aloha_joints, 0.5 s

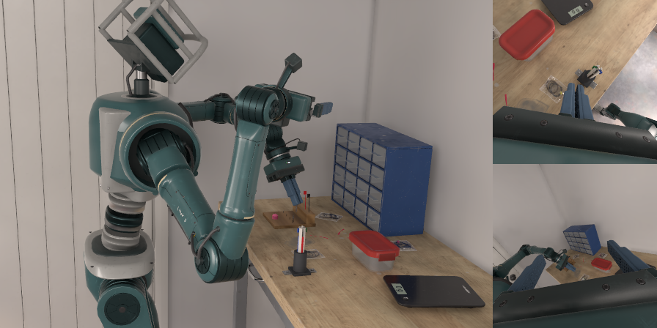R joints 24 56 52 117 -62 88 2, 320 -362 1401, 67 74 -7, 73 -67 -15, 110. L joints 90 33 -95 111 -105 55 21, 459 -6 1062, 28 -47 -84, -88 -48 -3, 4. Torso joints 487. Base. Camera -115 -1514 1576, 26 93 -25, 96 -26 3
[1.576, 0.575, -1.659, 1.944, -1.825, 0.951, 0.371, 0.03, 0.426, 0.977, 0.905, 2.051, -1.090, 1.543, 0.035, 1.00, 0.487, 0.000, 0.000, 0.000]

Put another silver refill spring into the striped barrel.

[1.560, 0.427, -1.655, 1.851, -1.736, 0.918, 0.187, 0.00, 0.427, 0.978, 0.904, 2.050, -1.089, 1.542, 0.035, 1.00, 0.486, 0.000, 0.000, 0.000]
